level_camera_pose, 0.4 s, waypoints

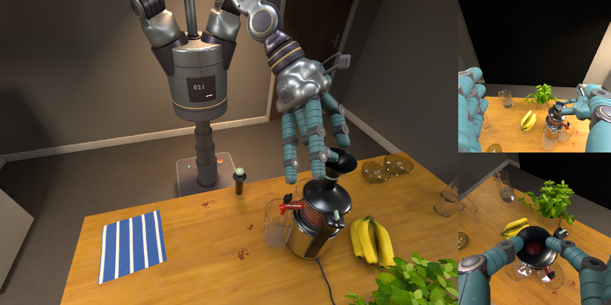R 273 355 421, 53 69 -48, -67 0 -74, 45, tips 0 -38 232, 37 161 209, 0 35 235, -37 161 210. L 409 -14 729, 23 24 -94, -97 -5 -25, 202, tips 0 120 232, 37 -117 234, 0 -117 234, -37 -117 234. Camera 804, 0 67 74, 100 1 0
R568589355553569452433500426045t500500500i500500500m500500500r500500500 L602497432523524406403495475202t500500500i500500500m500500500r500500500

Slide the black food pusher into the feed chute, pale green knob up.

R537599380555569453435500424066t500490500i500504497m500510500r500504496
